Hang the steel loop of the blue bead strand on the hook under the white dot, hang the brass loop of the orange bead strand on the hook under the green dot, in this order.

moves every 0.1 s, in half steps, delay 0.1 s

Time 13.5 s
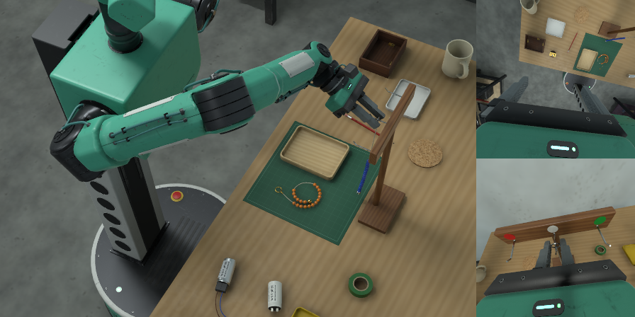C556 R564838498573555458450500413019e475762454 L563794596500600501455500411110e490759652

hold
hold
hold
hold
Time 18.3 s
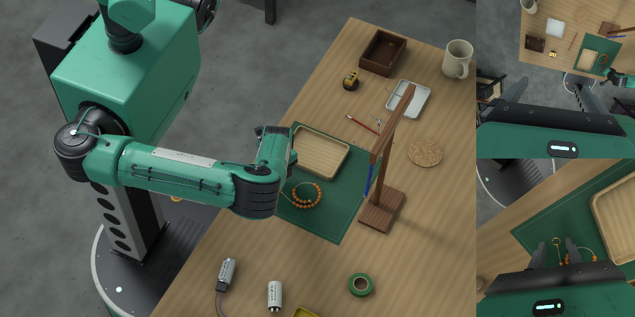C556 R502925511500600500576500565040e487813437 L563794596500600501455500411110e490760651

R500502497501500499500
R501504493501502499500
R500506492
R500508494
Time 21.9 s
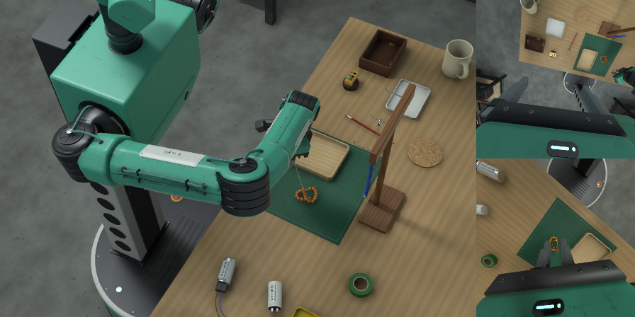C556 R509886506482598492461500592019e482797430 L563794596500600501455500411110e490760651

R515400487487416518500
R515400487482416516500
R515400487479416514500
R514400488476416511500e491434549
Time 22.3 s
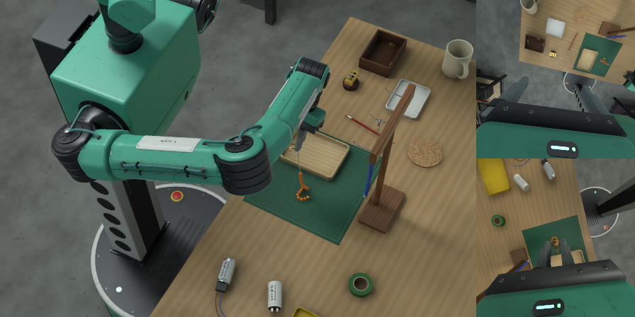C556 R512865503482594470415500552019e483788437 L563794597500600501455500411110e490760651

R509402490475416507500
R505408491475418501500e473418538
R512422487474420498500e463414531
R520434481476424497500e464430516
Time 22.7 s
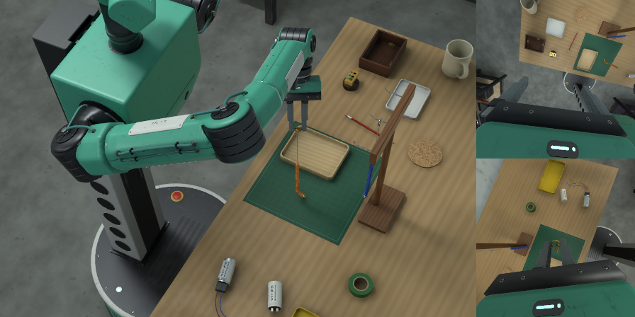C556 R515845501505585448400501492019e479772446 L563794597500600501455500411110e490760651

R533448476476430494500
R543458471477436490500
R545474468480442487500
R545482468481448485500
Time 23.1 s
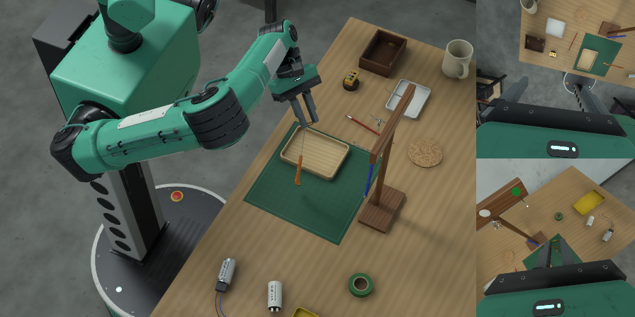C556 R523835496537574444417500445019e472760445 L563794596500600501455500411110e490760651

R544492470482456484500
R543496471485462484500e491508462
R544498470487468485500e494514459
R544500470491472486500
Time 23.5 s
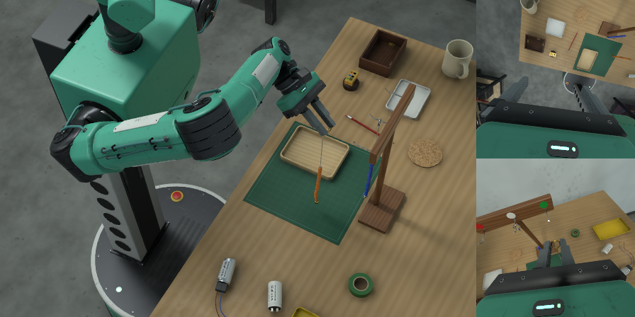C556 R534833490562562452438500421019e468759438 L563794597500600501455500411110e490760651

R537500474492480488500
R525498482495486490500
R511496491497492494500
hold
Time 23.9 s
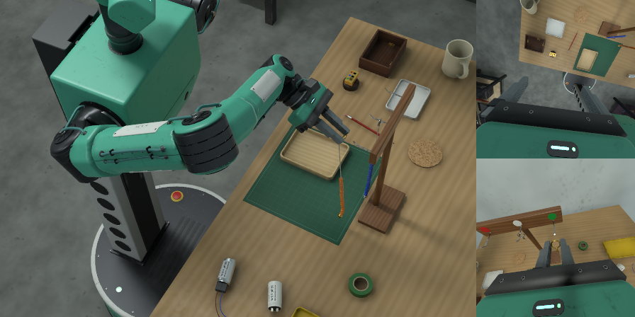C556 R541834485573554458450500414019e467761432 L563794596500600501455500411110e490760651

hold
hold
hold
hold
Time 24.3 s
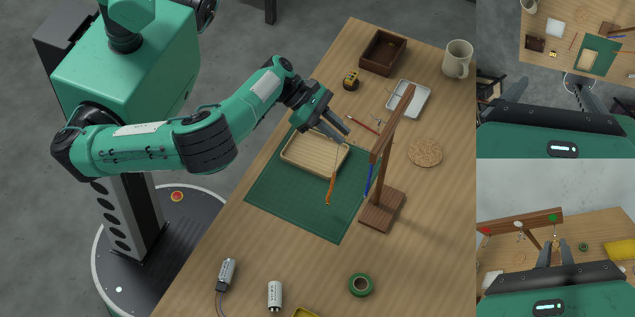C556 R541833485573554458450500413019e466760432 L563794597500600501455500411110e490760651

hold
R496498496
hold
hold
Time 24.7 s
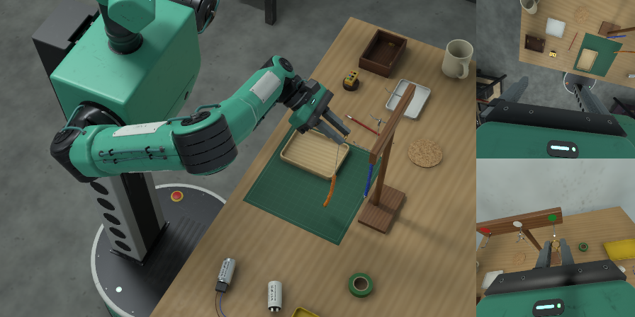C556 R541833484573554458450500413019e466760432 L563794597500600501455500411110e490760651

hold
hold
hold
hold
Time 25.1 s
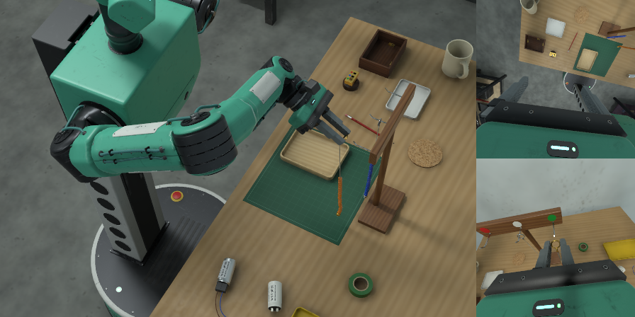C556 R541833484573554458450500413019e466760431 L563794597500600501455500411110e490760651

hold
hold
R504496496501500501500
R512492492
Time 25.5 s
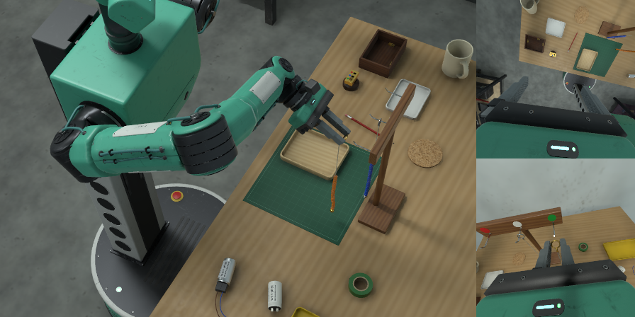C556 R541833484573554458450500413019e466760431 L563794597500600501455500411110e490760651

R517494491
R515500489
R514506488
R514512488
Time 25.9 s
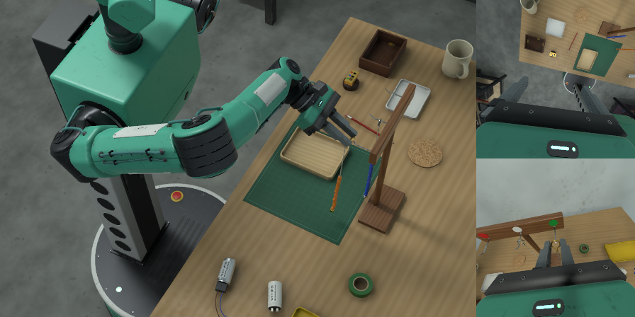C556 R546833482572555458450500413019e466761430 L563794596500600501455500411110e490760651

R515512489
R515510489
R512506490
R511504491
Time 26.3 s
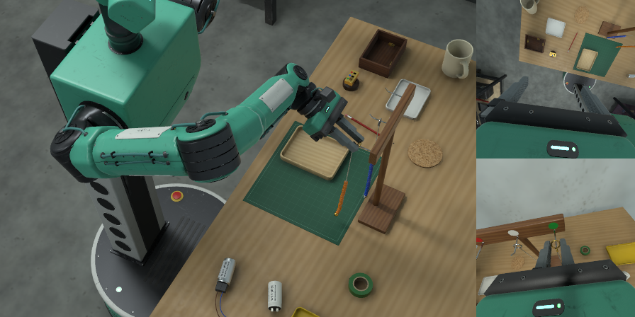C556 R549836480572555458450500413019e468764430 L563794596500600501455500411110e490760651

R507502493
R501502496500498500521
hold
hold
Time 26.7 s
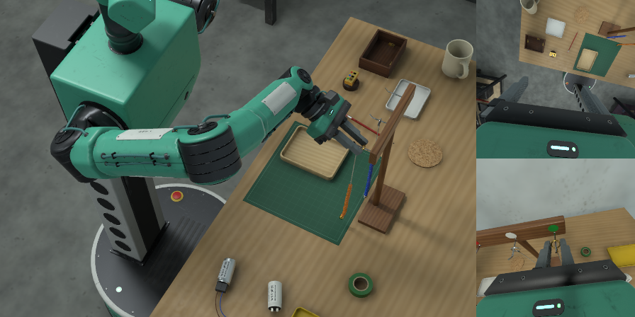C556 R551837479573555459451500413029e468765429 L563794597500600501455500411110e490760651

hold
hold
hold
hold
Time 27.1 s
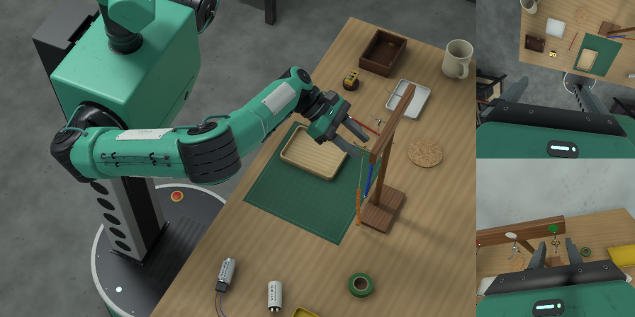C556 R551837479573555459451500413040e468765429 L563794597500600501455500411110e490760651

hold
hold
R479496511
R458494522501502499530
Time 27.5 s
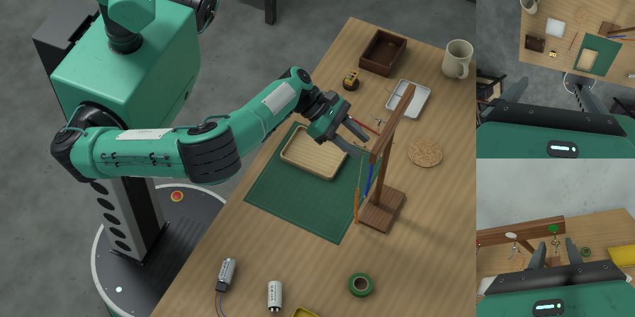C556 R551837479573555459451500413040e468765429 L563794596500600501455500411110e490760651

R439490534
R425486540
R420482543
R425482540
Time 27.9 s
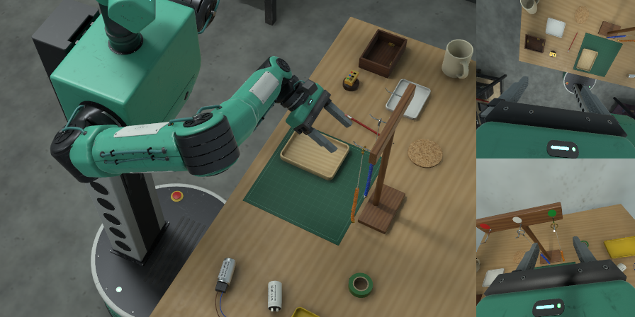C556 R538835487573555459450501413070e467762432 L563794597500600501455500411110e490760651

R442484531
R460488520
R479494508
hold
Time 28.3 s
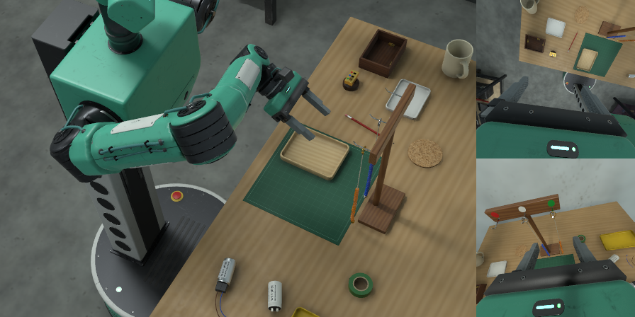C556 R527832493573555459450501413070e466758436 L563794597500600501455500411110e490760651

hold
hold
hold
hold
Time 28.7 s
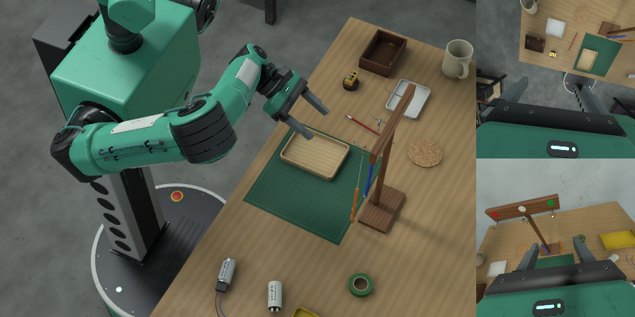C556 R527832493573555458450501413070e466757436 L563794596500600501455500411110e490760651

hold
hold
hold
hold
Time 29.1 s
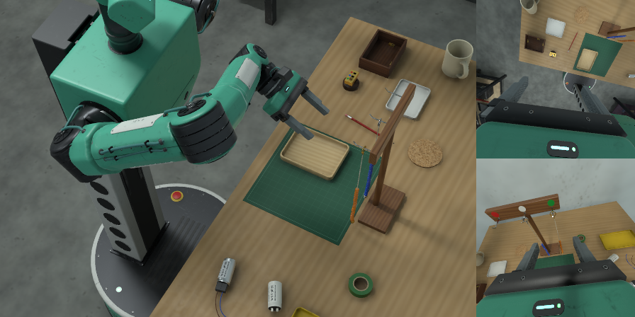C556 R527832493573555458450501413070e466757436 L563794597500600501455500411110e490760651

hold
hold
hold
hold
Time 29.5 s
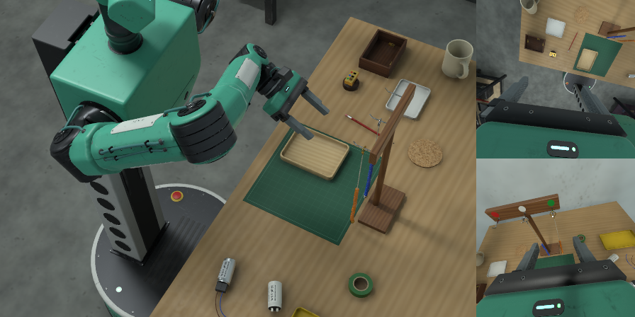C556 R527832493573555458450501413070e466757436 L563794597500600501455500411110e490760651

hold
hold
hold
hold
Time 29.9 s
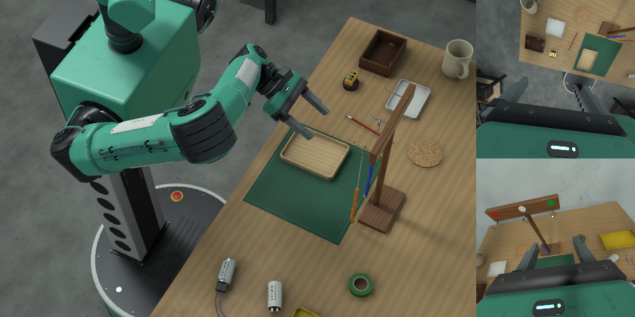C556 R527832493573555458450501413070e466757436 L563794597500600501455500411110e490760651

hold
hold
hold
hold
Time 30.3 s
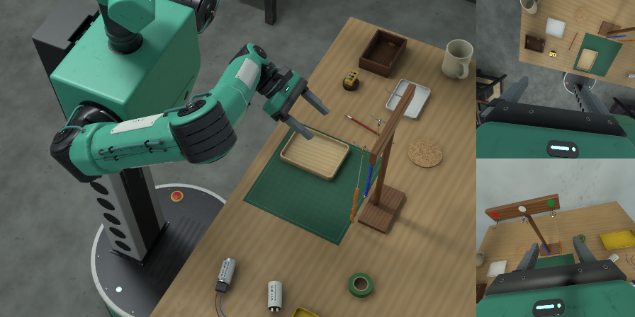C556 R527832493573555458450501413070e466757436 L563794597500600501455500411110e490760651

hold
hold
hold
hold
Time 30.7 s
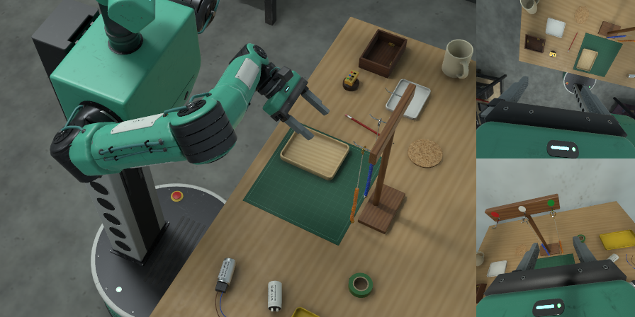C556 R527832493573555458450501413070e466757436 L563794597500600501455500411110e490760651

done
